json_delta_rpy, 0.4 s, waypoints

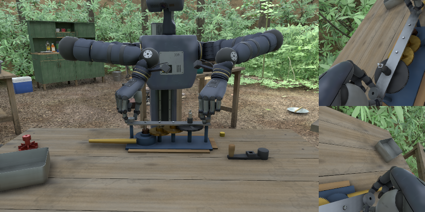R 516 -234 96, 0 0 -100, 57 -82 0, 10, tips 14 29 125, 15 66 127, 6 43 74, -10 41 66, -22 39 59. L 572 18 96, 0 0 -100, -69 73 0, 11, tips 16 -28 125, 15 -65 126, 6 -43 74, -10 -40 66, -21 -39 60. Base. Camera 1305 -274 360, -95 17 -27, 18 98 -1

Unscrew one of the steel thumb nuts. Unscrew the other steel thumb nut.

{"right": {"position": {"x": -0.3, "y": -0.1, "z": 0.5}, "rotation": {"roll": 0.1, "pitch": 0.3, "yaw": 36.9}, "grip": 0.00, "thumb": {"thumb_x": 1.7, "thumb_y": 6.3, "thumb_z": -2.7}, "index": {"index_x": 1.7, "index_y": -8.2, "index_z": -3.2}, "middle": {"middle_x": 0.1, "middle_y": 0.7, "middle_z": -4.2}, "ring": {"ring_x": 0.0, "ring_y": 0.0, "ring_z": -3.0}, "little": {"little_x": 1.2, "little_y": 1.0, "little_z": -3.5}}, "left": {"rotation": {"roll": 0.2, "pitch": 0.4, "yaw": 37.3}, "grip": 0.00, "thumb": {"thumb_x": 0.2, "thumb_y": -16.2, "thumb_z": -6.2}, "index": {"index_x": 2.3, "index_y": 13.7, "index_z": -5.4}, "middle": {"middle_x": 0.0, "middle_y": -0.1, "middle_z": -4.2}, "ring": {"ring_x": 0.0, "ring_y": 0.0, "ring_z": -4.2}, "little": {"little_x": 1.2, "little_y": 0.0, "little_z": -3.0}}, "base": {"forward": 0.3, "left": 0.0, "turn_left": 0.0}}
